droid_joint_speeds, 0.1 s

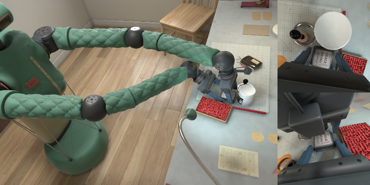R joints 86 -10 -98 44 -146 62 82, 1100 247 21, 84 -11 -53, -13 -99 -1, 75. L joints 85 19 -77 40 -107 76 13, 1150 240 33, 31 -4 -95, -13 -99 0, 80. Torso joints 455. Camera 1110 -487 893, -37 55 -75, 91 36 -19

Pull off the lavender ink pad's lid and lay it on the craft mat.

[0.00, -0.02, 0.02, -0.05, 0.02, -0.02, -0.02, 0.68, 0.00, -0.01, 0.00, -0.02, 0.00, -0.01, -0.01, 0.27, 0.001]
